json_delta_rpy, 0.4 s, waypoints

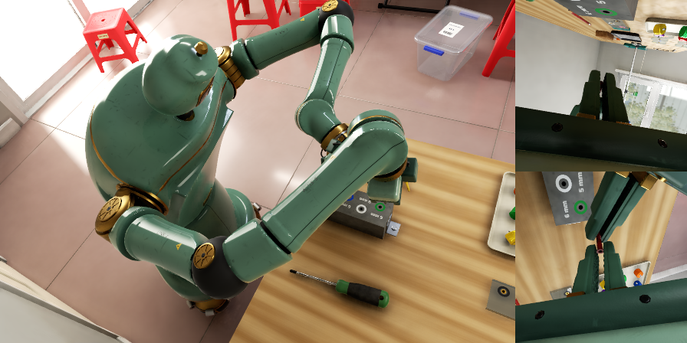R 693 -20 155, 15 31 -94, -9 95 30, 8. L 678 -10 126, 83 -48 -28, 51 86 5, 5. Camera 712 -437 781, -37 48 -79, 91 37 -19

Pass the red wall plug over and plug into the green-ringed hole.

{"right": {"position": {"x": 0.0, "y": 0.1, "z": 0.1}, "rotation": {"roll": 0.0, "pitch": -0.1, "yaw": 0.0}, "grip": 0.00}, "left": {"position": {"x": -4.4, "y": 2.2, "z": -0.9}, "rotation": {"roll": 0.0, "pitch": 0.1, "yaw": 0.0}, "grip": 0.18}}
